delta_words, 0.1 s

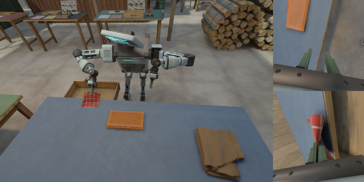R -471 874 821, -8 61 -79, 7 79 61, 3. L 99 775 804, -19 89 -41, 9 43 90, 39. Base. Camera 1736, -3 72 69, 100 4 0

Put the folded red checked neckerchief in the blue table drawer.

R left 6 up 31 tipaway 7 tipright 1 open 2 B500500500
